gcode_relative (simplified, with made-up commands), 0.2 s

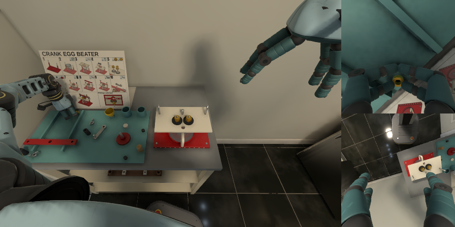R 403 -118 420, 0 0 -100, 0 100 0, 112, tips 19 -66 131, 19 66 131, -19 66 131, -19 -66 131. L 397 669 7, 0 0 -100, 58 82 0, 0, tips 19 6 109, 19 -7 109, -19 -14 109, -19 14 109. Base. Camera 125 25 585, 60 19 -78, 30 -95 0

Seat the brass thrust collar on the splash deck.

T2 G91 G1 X1.5 Y2.0 Z0.3 A0.0 B0.0 C-5.7 S0.0
